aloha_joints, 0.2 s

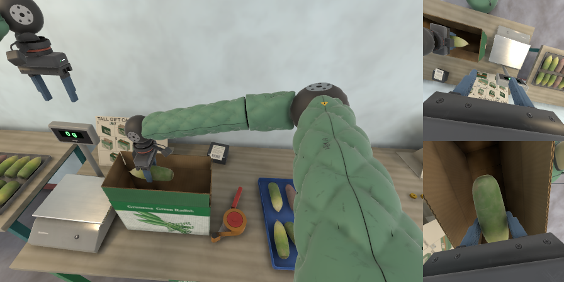R joints 85 41 -105 105 84 -74 -6, 737 -147 323, -5 1 -100, -94 33 5, 53. L joints 92 27 -81 87 93 -103 40, 851 57 617, -7 2 -100, 34 94 0, 70. Torso joints 921. Base. Camera 235 -224 915, 70 -23 -68, -29 -96 2
[1.598, 0.477, -1.413, 1.517, 1.621, -1.790, 0.705, 0.64, 1.487, 0.710, -1.829, 1.824, 1.466, -1.296, -0.099, 0.48, 0.921, 0.000, 0.000, 0.000]

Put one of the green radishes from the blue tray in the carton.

[1.597, 0.478, -1.413, 1.518, 1.621, -1.790, 0.705, 0.64, 1.415, 0.672, -1.857, 1.760, 1.392, -1.223, -0.098, 0.46, 0.922, 0.000, 0.000, 0.000]
